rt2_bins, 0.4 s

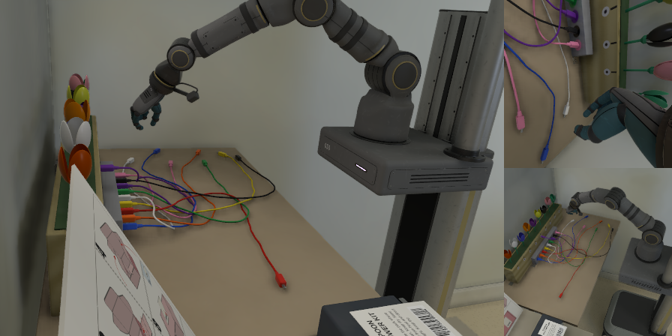R 604 -224 117, -14 -58 -80, 94 18 -30, 10, tips 13 24 104, 13 56 105, 5 36 62. Base. Camera 740 908 413, -34 -88 -33, -94 33 10

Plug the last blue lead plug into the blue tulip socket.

0 116 91 116 121 110 74 224 128 128 128 128 128 128 128 128 128 128 128 128
